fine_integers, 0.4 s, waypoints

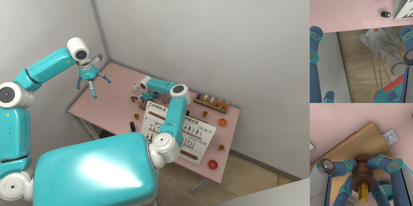R 532 -300 64, 0 0 -100, 87 -49 0, 23, tips 0 -18 122, 20 0 122, 0 19 122, -17 0 123. L 419 -23 484, 0 0 -100, 0 -100 0, 126, tips 0 73 123, 73 0 123, 0 -73 123, -73 0 123. Base. Camera -189 -175 1177, 53 -13 -84, -24 -97 0
53163,-29974,6437,-27103,-15842,-30,2333,0,-1775,12221,2032,0,12240,0,1898,12234,-1658,0,12289,41908,-2340,48430,-31414,-8,13,12610,0,7273,12311,7279,0,12309,0,-7279,12309,-7281,0,12308,0,0,0

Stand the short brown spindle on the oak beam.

53157,-29710,6379,-31230,-3309,35,833,0,72,11121,-856,-100,10457,300,-755,10633,1048,-100,10590,41895,-2330,48457,-31418,-5,-1,12610,0,7273,12311,7279,0,12309,0,-7279,12309,-7281,0,12308,-30,0,2
